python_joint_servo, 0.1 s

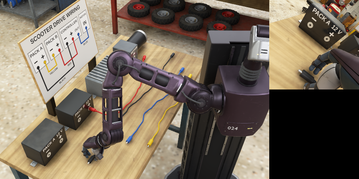R joints 25 120 -81 120 -126 59 -30, 138 -568 19, 5 -3 -100, -48 -87 0, 26, tips 13 20 104, 20 59 105, 6 59 105, -8 34 55, -18 33 50. Torso joints 603. Base. Camera 863 -374 1072, -73 -2 -68, -2 100 0
arm.servo_j([0.443, 2.093, -1.406, 2.096, -2.200, 1.022, -0.522])
arm.gripper.move(0.026)
arm.move_thumb(0.013, 0.020, 0.104)
arm.move_index(0.020, 0.059, 0.105)
arm.move_middle(0.006, 0.059, 0.105)
arm.move_ring(-0.008, 0.034, 0.055)
arm.move_little(-0.018, 0.033, 0.050)
torso.move(0.603)
base.move(0.000, 0.000, 0.000)

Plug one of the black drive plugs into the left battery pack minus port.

arm.servo_j([0.440, 2.068, -1.421, 2.085, -2.223, 1.019, -0.499])
arm.move_ring(-0.008, 0.034, 0.054)
base.move(0.000, 0.000, 0.001)
